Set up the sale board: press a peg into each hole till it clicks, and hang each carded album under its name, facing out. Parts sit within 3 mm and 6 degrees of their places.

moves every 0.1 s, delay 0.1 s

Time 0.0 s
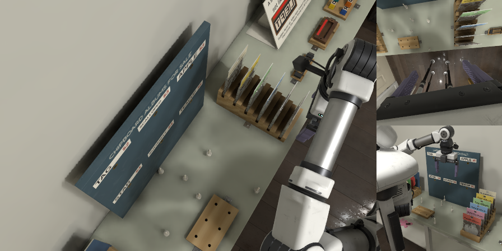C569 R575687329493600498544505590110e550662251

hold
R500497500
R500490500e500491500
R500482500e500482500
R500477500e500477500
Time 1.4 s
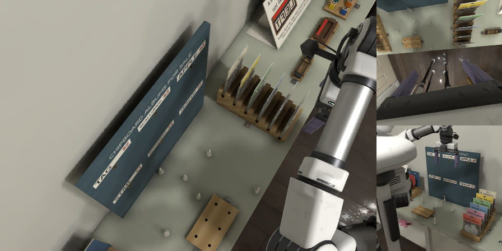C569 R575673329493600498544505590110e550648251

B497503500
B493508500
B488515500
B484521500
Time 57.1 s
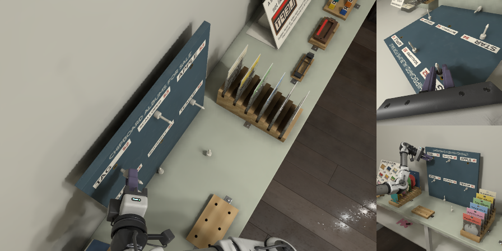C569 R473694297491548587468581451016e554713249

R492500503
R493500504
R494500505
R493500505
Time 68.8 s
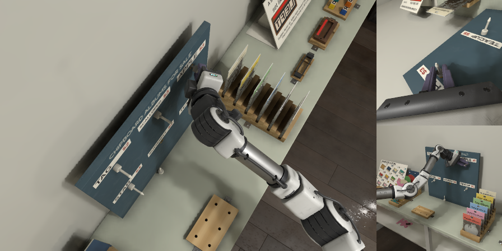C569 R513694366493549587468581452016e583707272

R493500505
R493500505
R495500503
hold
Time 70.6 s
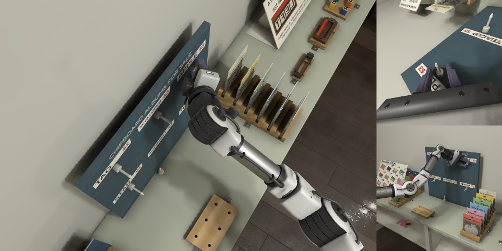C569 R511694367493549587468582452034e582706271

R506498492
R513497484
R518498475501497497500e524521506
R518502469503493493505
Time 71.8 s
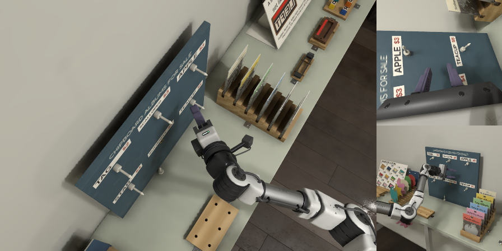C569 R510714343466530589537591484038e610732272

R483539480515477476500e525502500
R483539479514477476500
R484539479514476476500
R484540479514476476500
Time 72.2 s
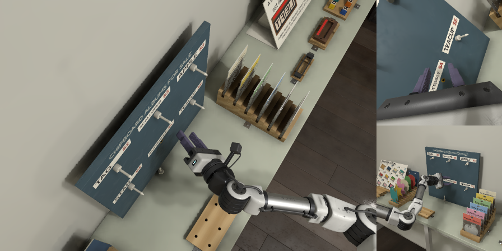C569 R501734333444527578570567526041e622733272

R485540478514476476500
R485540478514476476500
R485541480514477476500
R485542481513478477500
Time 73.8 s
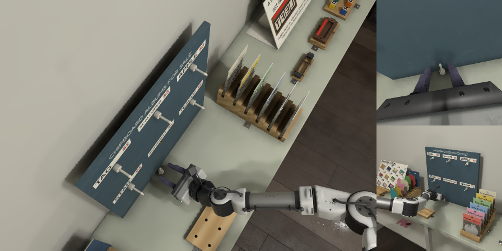C569 R485773319427546550556499583041e613718277

R491519507
R491517507
R493514505
R496508503
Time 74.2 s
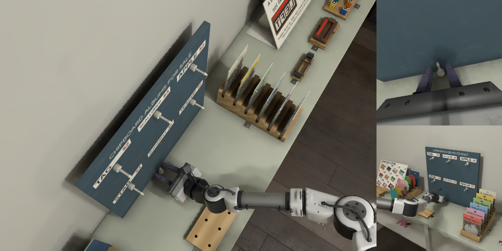C569 R481782323427546550556499583033e605723275

hold
hold
R500500499500500500467
R500500500
hold
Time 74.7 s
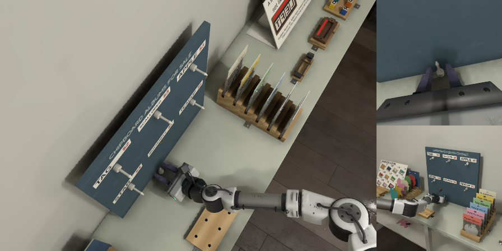C569 R480783323427546550556499583033e605724274

hold
hold
hold
R500499499
R503493498
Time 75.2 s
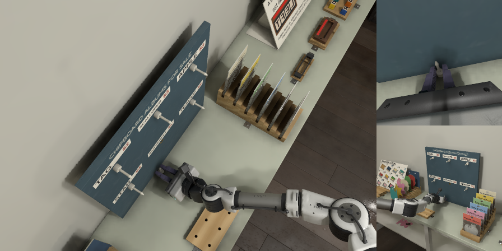C569 R480783323427546550556499583017e605724274

R506487497
R508480495
R509476494
R509479494
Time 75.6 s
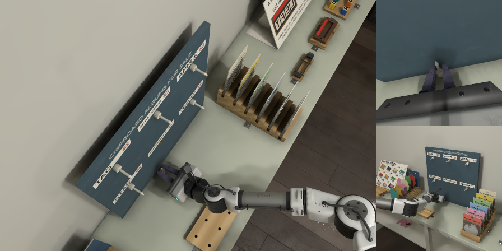C569 R483776321427546550556499583017e610718277

R507484495
R503491498
hold
hold
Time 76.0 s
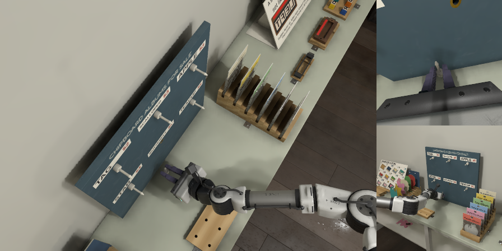C569 R485770320427546550556499583017e613715278

hold
R501498500499503503500
R502496501497506506500
R503494501495510510500
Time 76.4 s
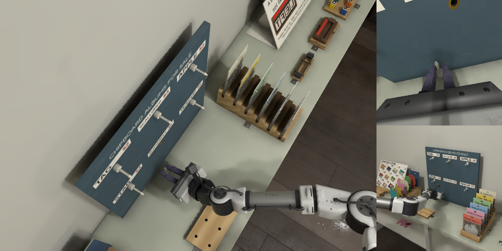C569 R485770320427545551558502581017e613716278

R504491502493514514500
R505488503490518518500
R506486504489521521500
R508486504488523523500
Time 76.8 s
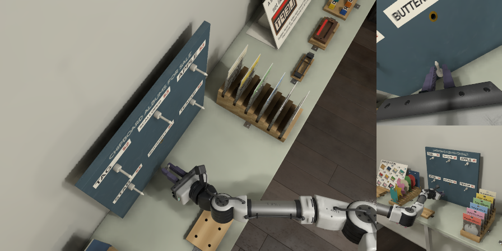C569 R488765321432534565573531561017e616735271

R509485504487524524500
R509485504487525524500
R510486503488525524500
R510487503488525524500
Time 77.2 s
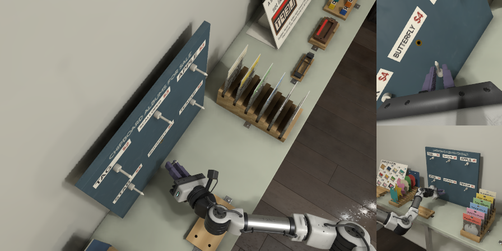C569 R492758323448527581571566524017e611751260

R510487503487525524500
R510487502487525524500
R510488501487524523500
R509488501487524523500e474497494
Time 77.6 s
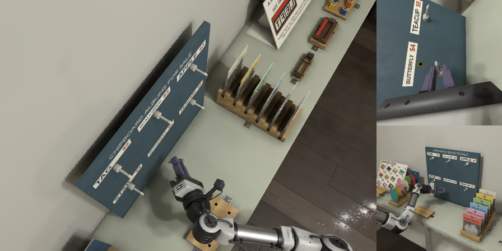C569 R496753324467528590548587490017e603755254

R509488501487525524500e474493497
R510488501487525524500
R510489500487524523500
R507490501488522521500
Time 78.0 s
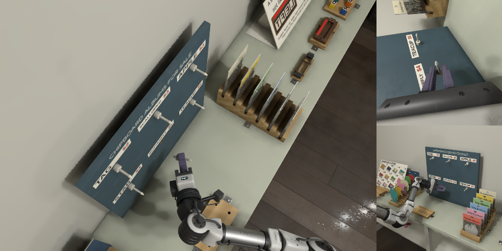C569 R501748324489539591505592461017e592754252

R503492503490519518500
R495494507493515514500
R486496511495510509500
R482497512497504505500
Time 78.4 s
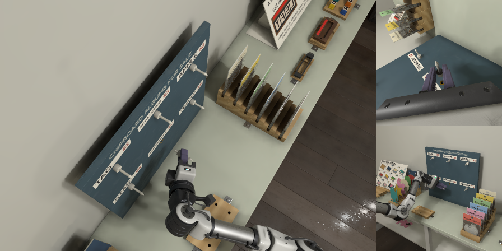C569 R499745327503551586470583452017e579746252

R483499511499501502500
R490500507
hold
hold
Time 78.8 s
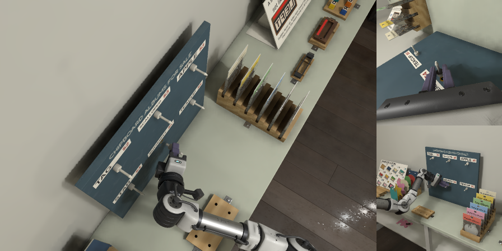C569 R495745330503551586468582452017e575741252

hold
R496500502
R493500503
R492499504501500501500
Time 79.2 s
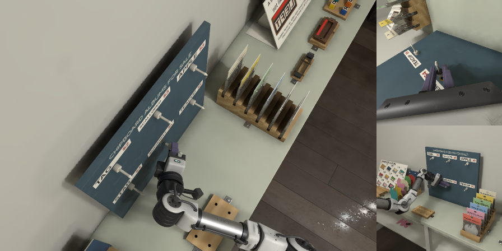C569 R493745331503551586468582452017e574740252

R493499504
R493500505500500500500
R493500504
R494500504
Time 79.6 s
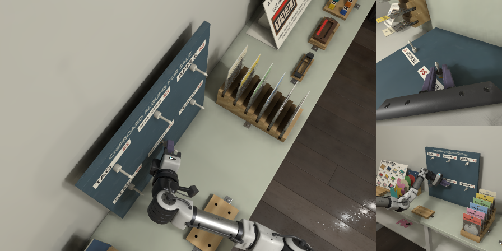C569 R491745332503551586468582453017e572738252

R493500504
R493500504
R493500505
hold
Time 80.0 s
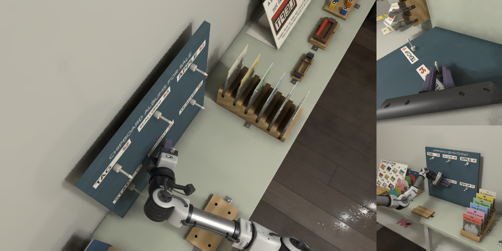C569 R489745334503551586468582452017e569735252

hold
R498500501
R499500500
R501500499
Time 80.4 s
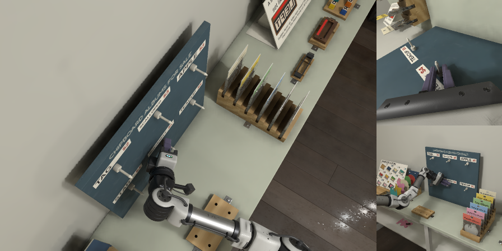C569 R489745334503551586468582452017e569735252

hold
R501500498
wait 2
R500500499500500500517
hold
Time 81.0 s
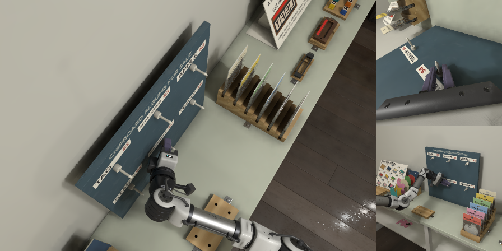C569 R489745334502551586468582453017e570736252

hold
hold
R500500500
hold
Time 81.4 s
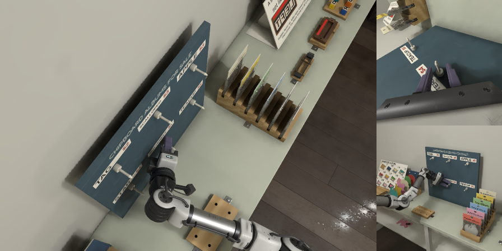C569 R489745334502551586468582453034e570736252

hold
R506498493
R513496485
R523494478499499498500
R531493476498497494503e526521502
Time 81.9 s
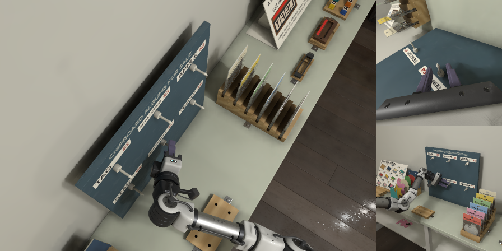C569 R493744329502551586468582452034e572739252

R541496484496495487500
R548499495493493480496
R551501502491491475500
R552501505491490473491
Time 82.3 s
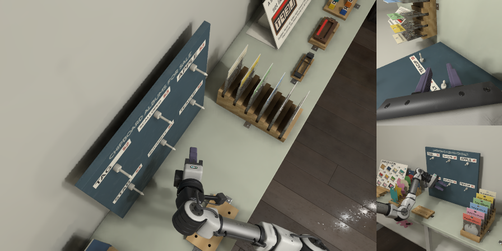C569 R511742323506557582492582444037e585747254

R553501506490489473500
R554501506490489472492
R554501506490490472500e533497513
R554501506490490473500e531499510
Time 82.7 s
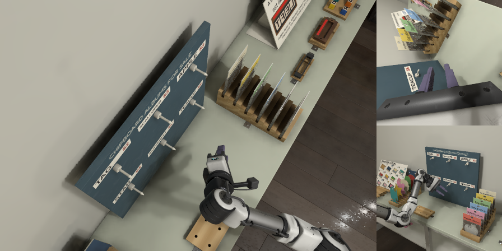C569 R537743326519564575538566435026e601749260

R553499506491489473500e515515491
R553499506491489473500e501527476
R553501506490490472500e500525476
R553500506491491473500e508518484
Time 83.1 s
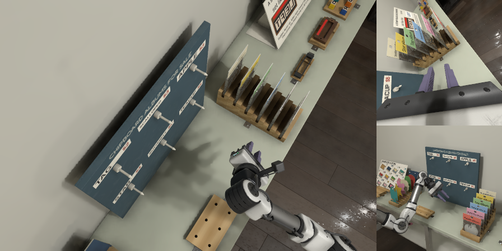C569 R557742328530564570566539436026e605755255

R549499506492491476500e515512491
R542499505493492479500e518507496
R531499504495495484500
R520500502497497489500
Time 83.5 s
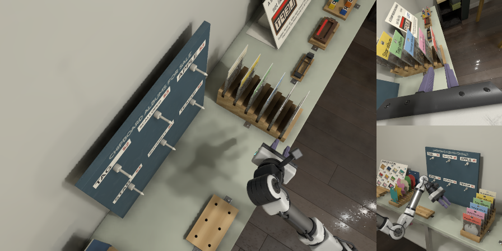C569 R576742330542560568582506443026e611761251

R510500501498498494500
hold
hold
hold
B504499500
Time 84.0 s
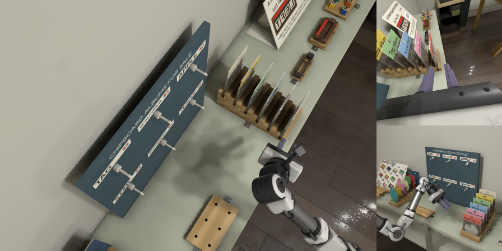C569 R580742331545558568584499445026e614761251

B515495500
B530491500
B543488499
R499503502 B550486499
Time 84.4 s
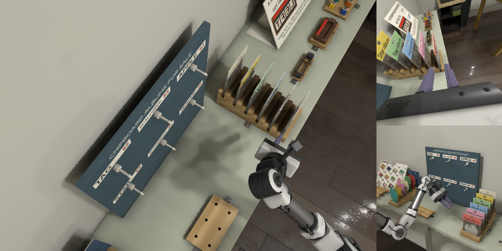C569 R576742338545558568584499445026e608761261

B550485499
B545487499
B534490499
B520494500
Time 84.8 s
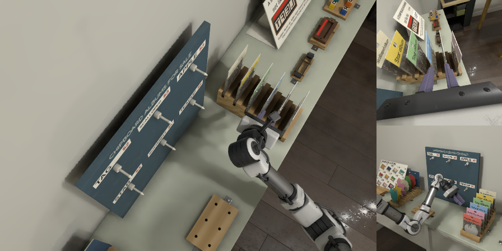C569 R566742356545558567583499445026e600761275

hold
hold
hold
hold
